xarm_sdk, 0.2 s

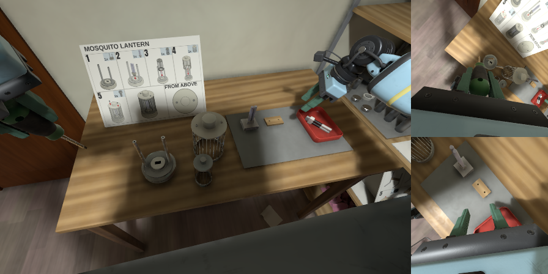R 577 -454 906, 21 32 -93, 87 -49 3, 46. L 403 190 1140, 35 4 -94, 45 -88 14, 32. Base. Head -12 52. Camera 172 -16 1339, 60 -13 -79, -21 -98 0
right.set_servo_cartesian([576.7, -453.7, 906.1, 178.3, -22.2, 61.0])
right.set_gripper_position(354)
left.set_servo_cartesian([403.2, 190.2, 1139.9, 171.8, -19.0, 30.0])
left.set_gripper_position(250)
base.move(0.0, 0.0, 0.0)
head.move(-12.0, 52.1)

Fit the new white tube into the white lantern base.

right.set_servo_cartesian([590.9, -414.6, 925.3, 178.4, -20.2, 69.4])
right.set_gripper_position(385)
left.set_servo_cartesian([403.2, 190.4, 1140.4, 171.7, -19.0, 30.0])
left.set_gripper_position(1)
base.move(-0.1, 0.0, 0.0)
